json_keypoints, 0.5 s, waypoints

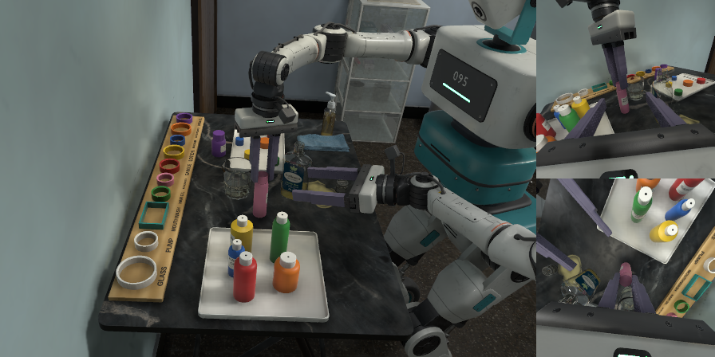R 576 -48 121, 0 0 -100, 100 4 0, 27. L 487 6 121, 75 -62 -25, -64 -77 -1, 93. Base. Camera 848 784 710, -27 -78 -56, -96 28 7
{"right": {"points": [576.0, -48.0, 240.8, 552.7, -49.1, 120.8, 599.4, -47.1, 120.8]}, "left": {"points": [397.2, 79.9, 150.8, 451.2, -37.6, 121.1, 523.0, 49.6, 121.7]}, "base": [0.0, 0.0, 0.000]}

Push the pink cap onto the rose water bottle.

{"right": {"points": [576.2, -48.0, 237.6, 547.1, -44.3, 117.6, 605.4, -51.8, 117.6]}, "left": {"points": [397.1, 79.9, 150.7, 451.1, -37.6, 121.0, 522.9, 49.6, 121.6]}, "base": [-0.2, 0.0, 0.000]}
